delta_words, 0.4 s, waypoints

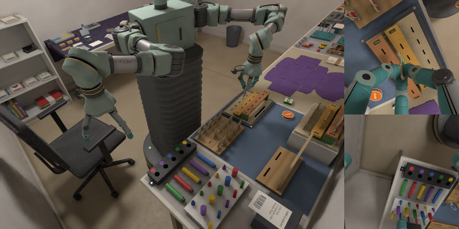R -249 473 456, 0 100 0, 85 0 53, 142, tips 0 -82 147, 71 41 147, -71 41 147. L 315 605 801, -4 100 4, -70 -5 71, 0, tips 0 10 146, 6 -4 145, -6 -4 145. Base. Camera 781, -6 68 73, 100 9 0

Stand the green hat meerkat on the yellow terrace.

R tipaway 0i500500500 L right 76 down 30 away 79 tipaway 0 open 1t500485492i487512489m513512490 B500499500
